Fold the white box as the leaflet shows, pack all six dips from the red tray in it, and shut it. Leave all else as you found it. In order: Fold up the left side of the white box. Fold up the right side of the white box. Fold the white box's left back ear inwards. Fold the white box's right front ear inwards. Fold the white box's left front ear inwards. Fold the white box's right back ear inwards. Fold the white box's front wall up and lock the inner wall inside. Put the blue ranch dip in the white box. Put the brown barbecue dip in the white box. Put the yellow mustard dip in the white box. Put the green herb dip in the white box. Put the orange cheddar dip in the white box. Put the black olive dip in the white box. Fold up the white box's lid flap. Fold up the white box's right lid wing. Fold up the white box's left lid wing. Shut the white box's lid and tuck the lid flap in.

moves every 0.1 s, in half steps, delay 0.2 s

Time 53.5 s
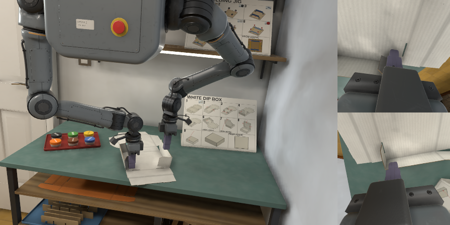C517 R510628532496600499471500596000e573520512 L471648513500600500529500404000e394567473

R510500602498500505500
R507500601498500505500
R508500603498500505500
R507508596498500505500
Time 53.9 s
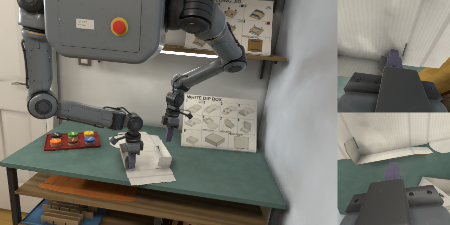C517 R511628555492600497471500596000e566518518 L471648513500600500529500404000e394567473

R505540572500500504500
R505572543
R504578516
R498566505
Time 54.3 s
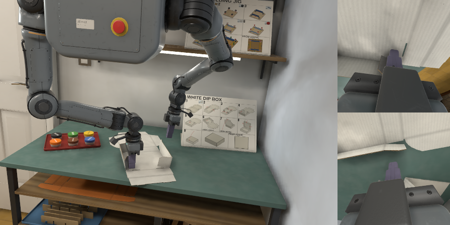C517 R512636571488599496471500596000e553522524 L471648513500600500529500404000e394567473

R485546506
R467526511
R456510511495500498500
R452504504489498497500
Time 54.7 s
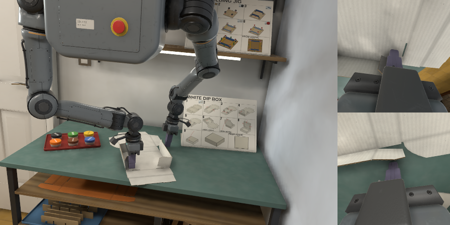C517 R509646573488599497471500596000e541528525 L471648513500600500529500404000e394567473

R455500497488498495500
R466506484483498493500e376508499
R470500487484498493500e368510488
R464488488492498493500e430502493
